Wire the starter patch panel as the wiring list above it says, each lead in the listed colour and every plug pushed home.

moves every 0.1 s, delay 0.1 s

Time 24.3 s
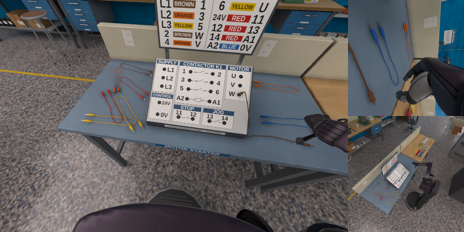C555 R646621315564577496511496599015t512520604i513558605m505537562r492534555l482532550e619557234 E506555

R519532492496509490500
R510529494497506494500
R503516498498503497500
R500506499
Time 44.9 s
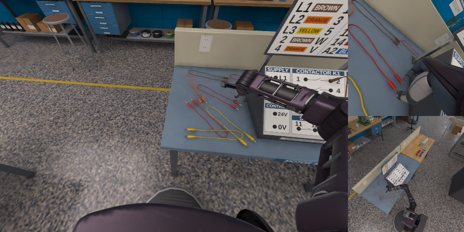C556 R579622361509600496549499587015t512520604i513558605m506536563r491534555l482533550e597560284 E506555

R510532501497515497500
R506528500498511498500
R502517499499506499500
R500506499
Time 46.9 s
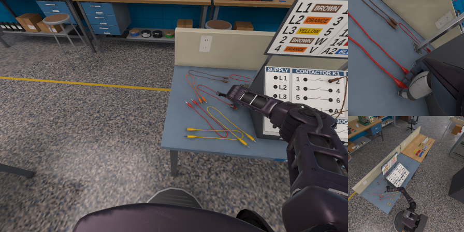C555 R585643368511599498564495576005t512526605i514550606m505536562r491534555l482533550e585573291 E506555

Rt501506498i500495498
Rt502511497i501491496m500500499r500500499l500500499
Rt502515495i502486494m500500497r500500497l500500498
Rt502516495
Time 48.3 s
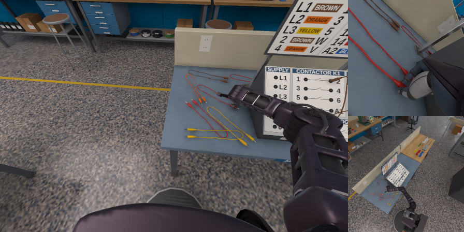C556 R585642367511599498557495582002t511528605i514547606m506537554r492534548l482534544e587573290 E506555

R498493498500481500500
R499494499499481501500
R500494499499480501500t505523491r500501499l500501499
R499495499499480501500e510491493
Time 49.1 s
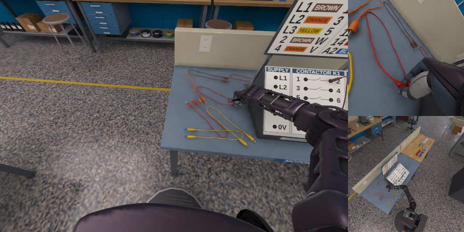C556 R585639367510600501507498600002t512528605i514547605m506538553r492535547l482535542e595568284 E506555

R499504499499481500500
R499503499500481500500
R499504499500481500500
R500503499499482501500
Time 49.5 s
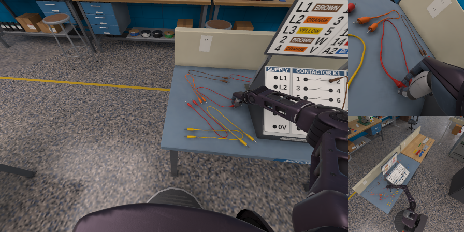C556 R585641367509600503481499598002t512528605i514547605m506538553r492535547l482535542e595568284 E506555

R499505499499483501500
R498507499500485500500
R498505499500490500500
hold
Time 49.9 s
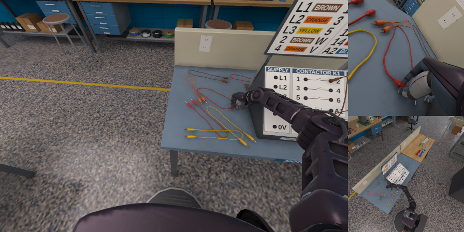C556 R585643367507600504460499592002t512527605i514547605m506538553r492535547l482535542e594573284 E506555

hold
hold
R498502498502500493500t503519494i503485494r500501500
R497503498505500486500t502515495i502488496e506484500
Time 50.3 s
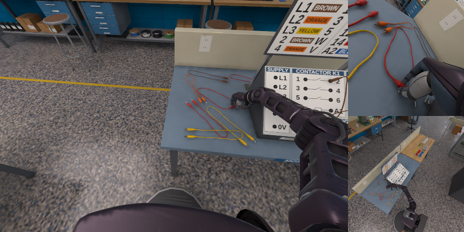C555 R585643368507600504459499591002t512528605i514547605m506538553r492535547l482535542e593574285 E506555

R496503497507500483500t501513496i501490496
R496504496507500483500t501511497i500491497
R496504497507499483500t502510497i501492497
R496504498507499483500t502509498i501493498l500500501
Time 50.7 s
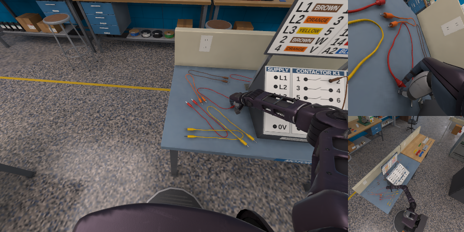C555 R585643367529595513459500591003t512527605i514548606m506538553r492536547l482535542e595567285 E506555

R497504498507500483500t502508498m500500501r500500501
R497505498508500483500i501494498m500500502r500500502l501499502
R497505498508500483500r500499502
R497504498508500483500t501507498m500499502
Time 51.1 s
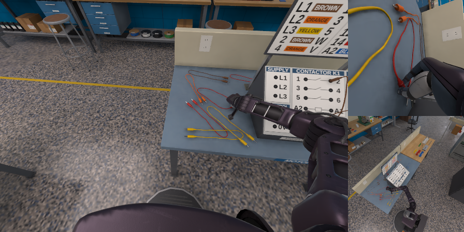C555 R584643367550583523458500591003t512527605i513548606m506538554r492536548l482534544e596572283 E506555

R498504499507500483500l500500501
R498504499507500484500r500500501
R498503499505500490500i501494498m500500501l500500501
hold
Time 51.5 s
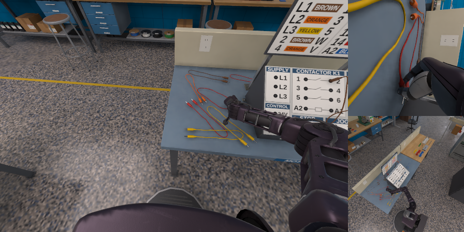C555 R584643367567568531458500591003t512527605i513549606m506537556r492535550l482534545e594577282 E506555

R499502500500500499500
hold
hold
R501491495500498496500t502511497i502489497m500500501e506491498
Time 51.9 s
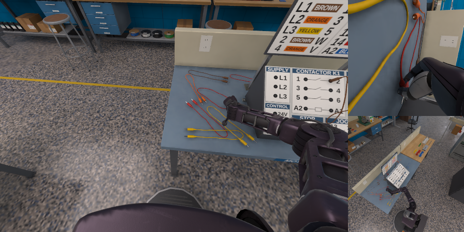C555 R584643367568567531459500591003t512528605i513549606m506537557r492535550l482534545e593578283 E506555

R502481489499497492500t502518493i503482493m500500499
R503477486498496487500t503522491i504478490r499500499l500500499
R503481483496495484500m500500498r499500498l500500498
R503484483496494482500i504478490m500500498
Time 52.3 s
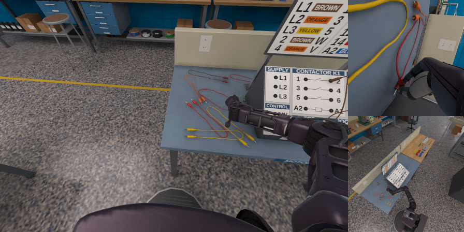C556 R585637363574558533455507589001t512529604i514548606m506537556r492535550l482534545e596574281 E506555

R504486482496494481500r500501498l500501499
R505487481497494481500m500501498l500501499
R505487481496494481500
R505488480496494481500e507490495
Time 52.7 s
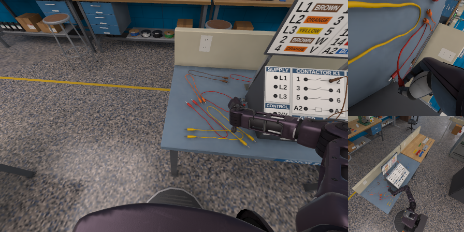C556 R588631355584539537452524584001t512529604i513548606m506537554r491536548l482535543e600571278 E506555

R505489480496494481500
R505489480496494481500
R505489480496494481500
R506490480496494481500
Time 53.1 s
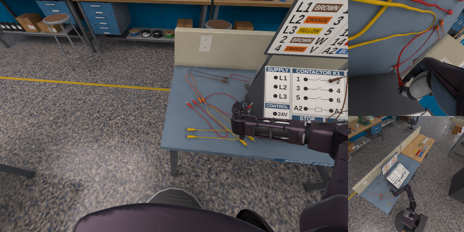C556 R591626348588518544453541578002t512529604i513548606m506538553r491536547l482535543e603567276 E506555

R506490480497494481500
R506490480497494481500e510504483
R506490479496494481500e512508477
R507490478496494481500e511510475
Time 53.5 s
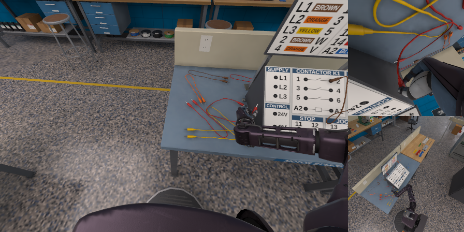C556 R594621340586497551459557572002t512529604i513548606m506538553r491536547l482535543e606567271 E506555

R507490479497494481500e511507475
R507490479497494481500e509505477
R508490479496494481500e510503474
R508490479496494480500e509500476
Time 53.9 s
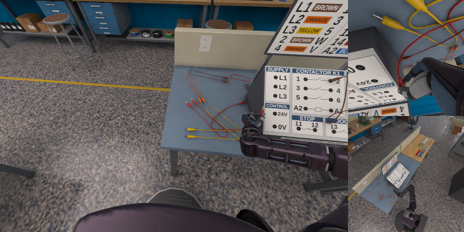C556 R597616332578478559470569566002t512529604i513548606m506538553r491536547l482535543e611570261 E506555

R508491479496494481500e509498475
R508491480497494481500e509498473
R509491480497494481500e508499471
R509491481496495481500e507497473
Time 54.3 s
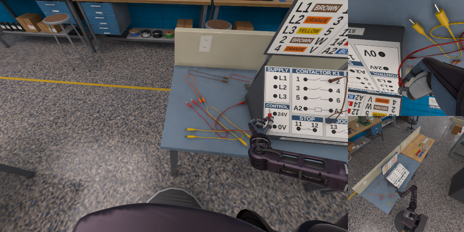C555 R600612324564462567485579560002t512529604i513548606m506538553r491536547l482535543e614569251 E506555

R509492483494496481500t502521492
R509492485494497481500
R508493486494498481500
R509494486494499481500
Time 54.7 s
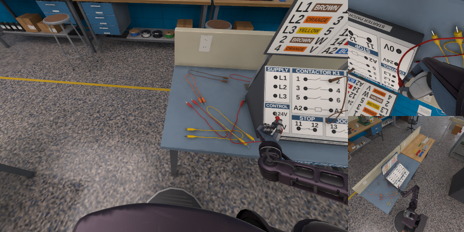C555 R604608317548452573504585553002t512529604i513548606m506538553r491536547l482535543e617567242 E506555

R509494486493499481500
R510493486493499481500
R510493486493498481500
R510494487494498481500
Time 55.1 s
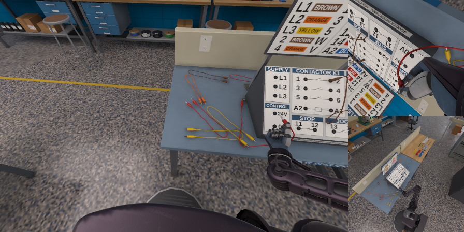C555 R607606312533448579526585545002t511529605i513548606m506538553r491536547l482535543e618564236 E506555

R511494488494499481500
R513494489494499481500
R514495489493499481500
R514496490493498481500
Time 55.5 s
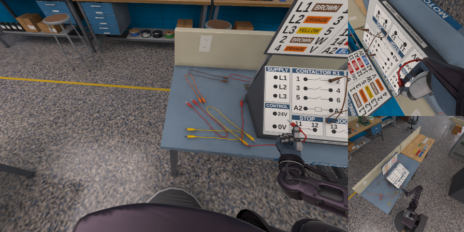C555 R612604307517448584548579539002t511528605i513548606m506538553r491536547l482535543e619560230 E506555

R515497491493498481500
R516498493493499482500
R517499495493499481500
R517500498493499481500t503522491i504478490
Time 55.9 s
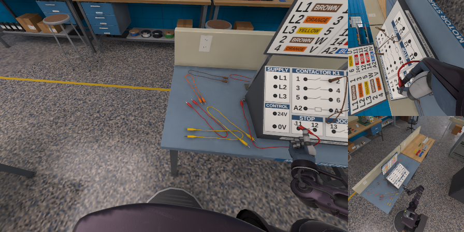C555 R618603304502454589566567533002t511528605i513548606m506538553r491536547l482535543e619556225 E506555

R517501500493498481500
R516502503494498482500
R516503504494499481500
R515504505493499481500
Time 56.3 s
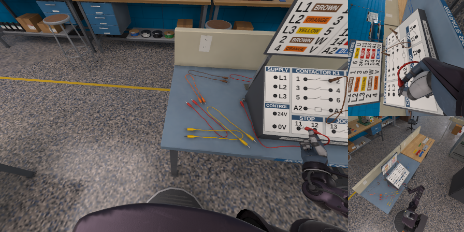C555 R625604304489463592581550530002t511529604i514548606m506538553r491536547l482535543e619555224 E506555

R515504505493499481500
R515505506493499482500
R514506506493499482500
R514506507493498481500
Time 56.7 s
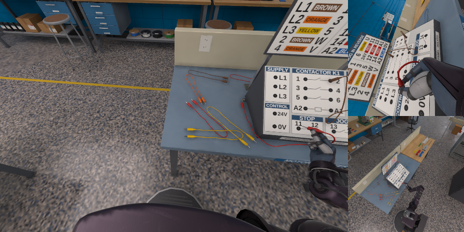C555 R631606307479477595592529527002t511529604i514548606m506538553r491536547l482535543e619556225 E506555

R513506507493498481500
R513506507493499481500
R512507507493499481500
R511508508493499481500
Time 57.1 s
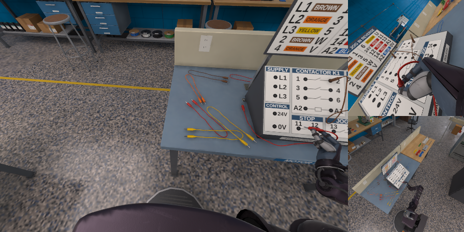C555 R637610310472492596596506528002t511529604i514548606m506538553r491536547l482535543e619558227 E506555

R509508508493499481500
R508509508493499481500
R507511509493498482500
R506514510494499484500
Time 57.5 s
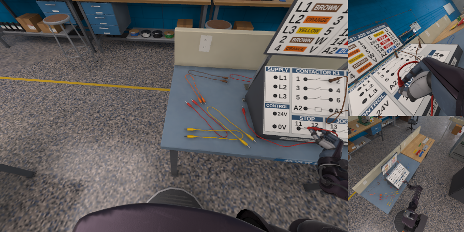C555 R641614313471509595594483531002t511529604i514548606m506538553r491536547l482535543e619561231 E506555

R504515511495499488500e498513518
R502511507497500493500
hold
R499500500
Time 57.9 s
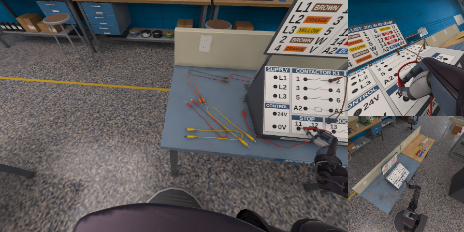C556 R643620316471519594590472533002t511529604i514548606m506538553r491536547l482535543e618565236 E506555

hold
hold
hold
hold
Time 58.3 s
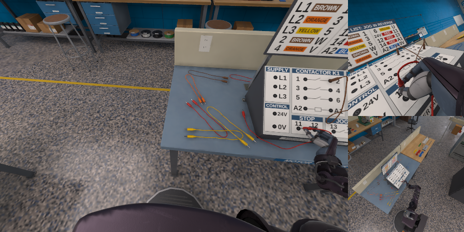C555 R643620316472519594590472533002t511529604i514548606m506538553r491536547l482535543e618565236 E506555

R499500501
hold
hold
hold
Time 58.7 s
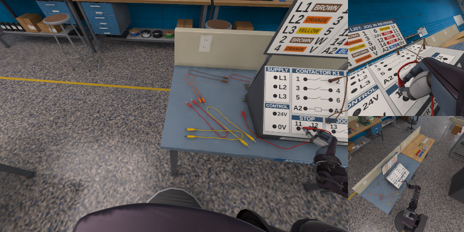C555 R643620316472518594590472533002t511529604i514548606m506538553r491536547l482535543e618565236 E506555

hold
R500499499497498502500
R501499499494497505500
R501499500495498504500
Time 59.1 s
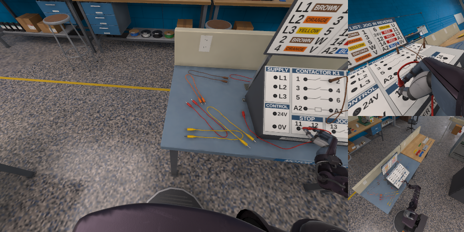C555 R643620316470520593590474535002t511529604i514548606m506538553r491536547l482535543e618565236 E506555

R499501501
R499503502
R499504503
R499505503
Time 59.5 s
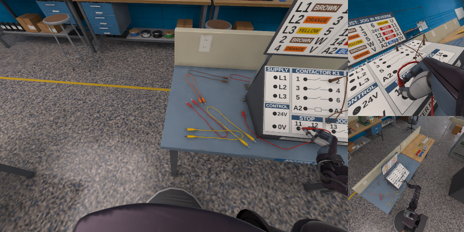C555 R643621317468523592590478537002t511529604i514548606m506538553r491536547l482535543e618564235 E506555

R499505503
hold
hold
hold
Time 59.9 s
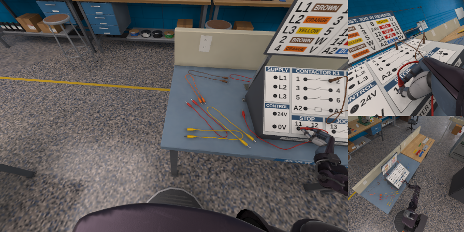C555 R643623318468523592590478537002t511529604i514548606m506538553r491536547l482535543e618566237 E506555

R499501501
R499502503
R499504503
R499504503
R499505504
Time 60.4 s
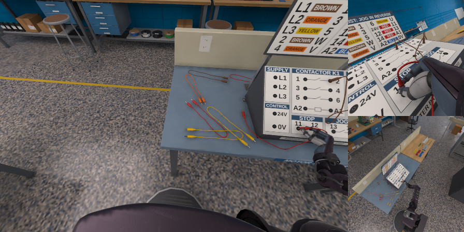C555 R643623318468522592590478537002t512529604i514548606m506538553r491536547l482535543e618566238 E506555

R499504504
hold
hold
hold
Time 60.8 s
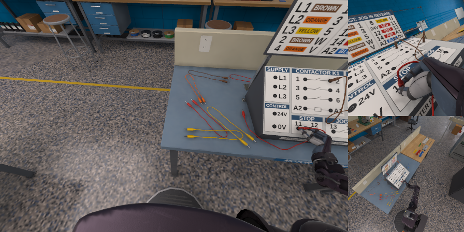C555 R644624319468522592590478537002t512529604i514548606m506538553r491536547l482535543e617568240 E506555

hold
R499500500
R499498499t502516494i502484493m500499502r500500501l500500501
Rt501502498i499500498m500500505r500499504l501497503
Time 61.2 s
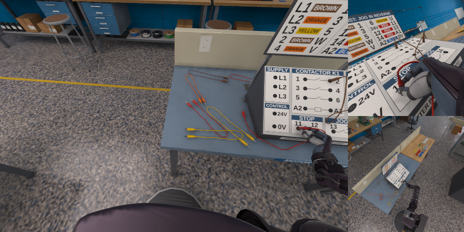C555 R644624319468522592590478537002t512529604i514548606m506538553r491536547l482535543e617568239 E506555

R499497499499499499500t501493500i499510499m500499508r500499505l501498506
R498494498496497494500t501492500i499511500r500499503l500499503
R498490496493496488500t501491500i499511500r500500502l500500502
R498488496492495485500t501496500i500504500m499500502r500500502l500500501
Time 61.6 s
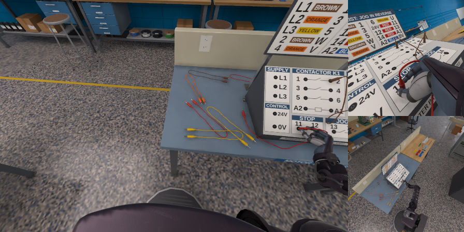C556 R643624318467526591589476539010t512524604i513555605m506537560r492535552l482533548e617566237 E506555

R498489496491494484500t500499500
R498490496491493484500r500500502l500500502
R497492496491494484500
R497495497491494484500i500499500l501500502
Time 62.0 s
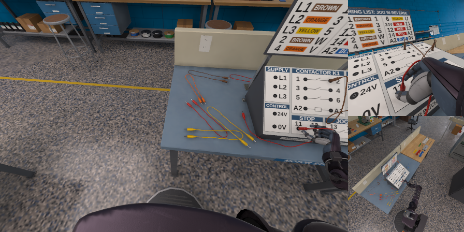C555 R643620317468543584579463549016t513520604i513559605m505537562r492535554l482533549e619560232 E506555

R496498498491494484500r500499501
R496499498491494485500
R496500498491494485500
R496500497491494484500
